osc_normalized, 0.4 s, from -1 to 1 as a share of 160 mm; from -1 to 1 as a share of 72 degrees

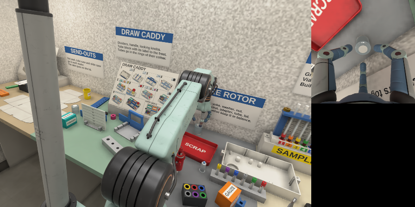R 700 10 935, 5 0 -100, 95 32 5, 59, tips 0 -38 146, 32 19 146, -33 19 146. Base. Camera -234 -127 1474, 81 38 -44, 46 -88 8

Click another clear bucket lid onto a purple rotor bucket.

[-0.002, 0.008, -0.098, -0.003, 0.000, 0.003, 0.16, 0.000, 0.000, 0.000, 0.000, 0.000, 0.000, 0.000, 0.000, 0.000, 0.000, 0.000, 0.000]
